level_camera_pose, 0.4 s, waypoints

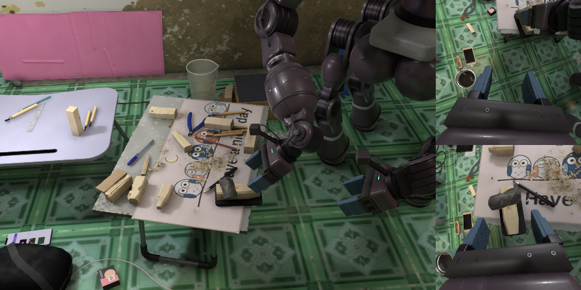R 81 820 854, -72 70 -4, -3 2 100, 78. L 280 733 687, -69 66 29, 39 1 92, 57. Camera 1169, -1 64 77, 100 2 0
R520705464428570496497502600078 L570683422431566529539501592057

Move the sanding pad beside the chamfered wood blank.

R517721464428569496497502600078
